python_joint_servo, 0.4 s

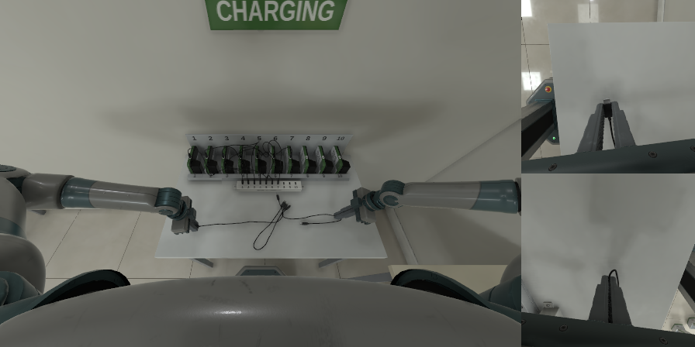R joints 72 68 -124 113 71 -30 -31, 403 -345 52, 6 34 -94, -98 18 1, 2. L joints 63 55 -115 125 46 -64 2, 359 285 46, 0 -1 -100, 99 13 0, 15. Torso joints 911. Base. Head 0 56. Camera 126 -1 804, 56 0 -83, 0 -100 0
right.servo_j([1.253, 1.188, -2.158, 1.972, 1.237, -0.529, -0.536])
right.gripper.move(0.002)
left.servo_j([1.104, 0.968, -2.016, 2.186, 0.800, -1.109, 0.033])
left.gripper.move(0.015)
torso.move(0.911)
base.move(0.000, 0.000, 0.000)
head.move(-0.002, 0.977)

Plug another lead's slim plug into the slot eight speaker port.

right.servo_j([1.261, 1.205, -2.164, 1.956, 1.283, -0.523, -0.597])
right.gripper.move(0.000)
left.servo_j([1.105, 0.971, -2.016, 2.186, 0.801, -1.107, 0.029])
left.gripper.move(0.008)
